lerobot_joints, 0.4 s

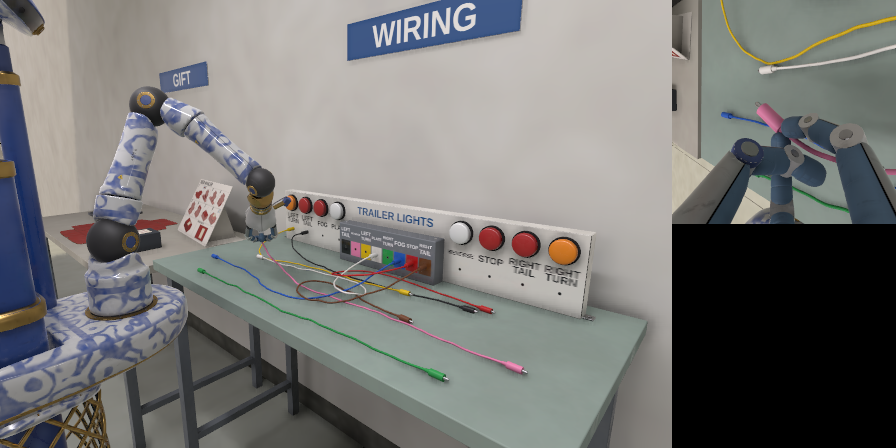R joints -19 20 -61 124 66 70 49, 455 -69 114, 41 52 -74, -47 -58 -67, 12, tips 0 26 111, 8 1 143, -7 1 143. Torso joints 500. Base. Camera -343 -999 426, 76 61 -22, 62 -78 -1
{"j1.pos": -18.7, "j2.pos": 19.5, "j3.pos": -60.7, "j4.pos": 124.3, "j5.pos": 65.5, "j6.pos": 69.9, "j7.pos": 49.4, "grip.pos": 8, "thumb_x.pos": 0.0, "thumb_y.pos": 25.8, "thumb_z.pos": 111.5, "index_x.pos": 8.3, "index_y.pos": 1.4, "index_z.pos": 142.7, "middle_x.pos": -7.3, "middle_y.pos": 1.0, "middle_z.pos": 142.9, "t1.pos": 499.9, "forward.pos": 0.0, "left.pos": 0.0, "turn_left.pos": 0.0}

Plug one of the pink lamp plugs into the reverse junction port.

{"j1.pos": -24.6, "j2.pos": 15.0, "j3.pos": -65.1, "j4.pos": 125.6, "j5.pos": 68.8, "j6.pos": 58.6, "j7.pos": 62.9, "grip.pos": 10, "thumb_x.pos": 0.0, "thumb_y.pos": 25.8, "thumb_z.pos": 111.5, "index_x.pos": -9.2, "index_y.pos": -0.2, "index_z.pos": 132.4, "middle_x.pos": 10.2, "middle_y.pos": -0.6, "middle_z.pos": 132.6, "t1.pos": 500.3, "forward.pos": 0.2, "left.pos": 0.0, "turn_left.pos": 0.0}
